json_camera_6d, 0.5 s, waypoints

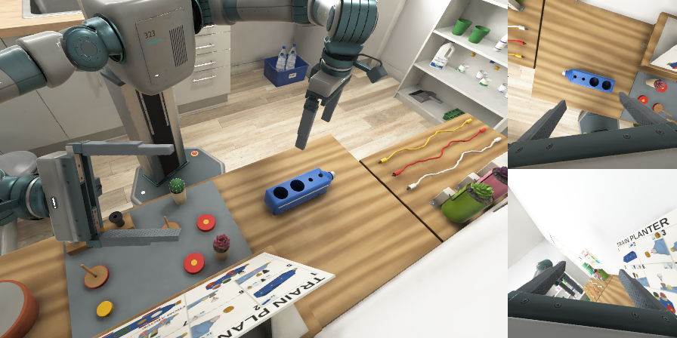R -130 39 386, 100 -1 5, 0 96 29, 128. L 156 -102 652, -7 63 77, -60 59 -54, 128. Base. Camera 1506, 7 -63 -77
{"right": {"position": [-0.130, 0.039, 0.386], "rotation": [0.047, 0.286, -0.957, -0.001, 0.958, 0.286], "gripper": 0.128}, "left": {"position": [0.156, -0.102, 0.652], "rotation": [0.793, 0.505, -0.340, -0.605, 0.589, -0.537], "gripper": 0.128}, "base": [0.000, 0.000, 0.000]}

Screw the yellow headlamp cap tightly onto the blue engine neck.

{"right": {"position": [-0.156, 0.044, 0.476], "rotation": [0.266, -0.755, -0.600, 0.419, 0.651, -0.633], "gripper": 0.128}, "left": {"position": [0.156, -0.102, 0.652], "rotation": [0.793, 0.504, -0.341, -0.605, 0.588, -0.537], "gripper": 0.128}, "base": [0.000, 0.000, 0.000]}
